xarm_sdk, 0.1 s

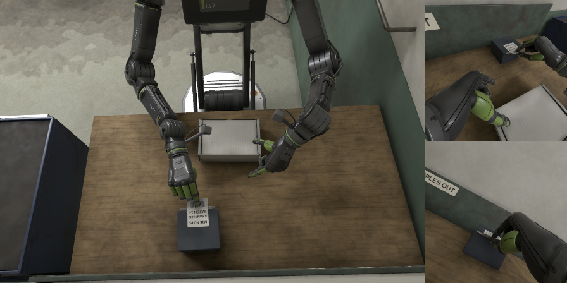R 711 -104 933, 73 26 -64, 65 4 76, 0, tips 15 43 123, 17 54 126, 6 43 69, -10 40 61, -21 40 55. L 590 70 935, -28 -57 -77, -96 20 20, 62, tips 15 6 124, 15 -100 126, 7 -43 75, -10 -40 66, -22 -39 60. Base. Camera 888 -31 1774, -39 -3 -92, 2 100 -4
right.set_servo_cartesian([711.5, -104.3, 933.4, 129.9, -8.1, 103.0])
right.set_gripper_position(0)
right.move_thumb(15.4, 42.5, 123.5)
right.move_index(16.8, 54.4, 125.5)
right.move_middle(6.3, 43.4, 69.4)
right.move_ring(-9.6, 40.4, 61.2)
right.move_little(-20.7, 39.8, 55.2)
left.set_servo_cartesian([589.9, 70.1, 935.4, 165.4, -37.0, -93.1])
left.set_gripper_position(550)
left.move_thumb(14.9, 5.7, 124.3)
left.move_index(14.6, -99.6, 125.5)
left.move_middle(6.6, -43.3, 74.5)
left.move_ring(-9.8, -40.5, 66.2)
left.move_little(-21.6, -38.7, 59.7)
base.move(0.0, 0.0, 0.0)

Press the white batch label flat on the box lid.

right.set_servo_cartesian([705.8, -104.2, 940.9, 130.1, -8.1, 103.1])
right.move_thumb(16.5, 52.1, 119.9)
right.move_index(19.2, 39.6, 119.5)
right.move_middle(6.3, 43.4, 66.4)
right.move_ring(-9.6, 40.4, 58.2)
right.move_little(-20.7, 39.8, 53.2)
left.set_servo_cartesian([589.6, 70.1, 935.5, 165.4, -37.0, -93.1])
left.set_gripper_position(549)
left.move_thumb(15.0, 5.6, 124.3)
left.move_index(14.7, -99.5, 125.6)
left.move_ring(-9.9, -39.8, 65.5)
left.move_little(-21.4, -38.6, 59.6)
